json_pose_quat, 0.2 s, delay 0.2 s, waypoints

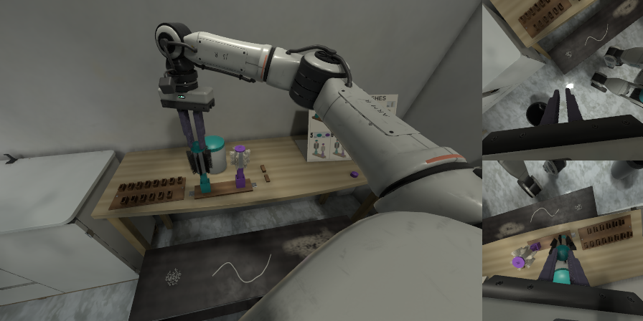R 568 -185 234, 0 0 -100, 76 65 0, 26. L 441 268 268, 6 -8 -100, -81 -59 0, 15. Base. Head -35 40. Camera 139 -49 524, 62 -44 -64, -58 -81 0
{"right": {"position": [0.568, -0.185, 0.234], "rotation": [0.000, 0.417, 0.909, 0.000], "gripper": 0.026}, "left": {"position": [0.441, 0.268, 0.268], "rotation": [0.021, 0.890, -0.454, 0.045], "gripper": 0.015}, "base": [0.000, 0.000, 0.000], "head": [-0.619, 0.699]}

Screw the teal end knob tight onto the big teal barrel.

{"right": {"position": [0.568, -0.186, 0.234], "rotation": [0.000, 0.745, 0.667, 0.000], "gripper": 0.016}}
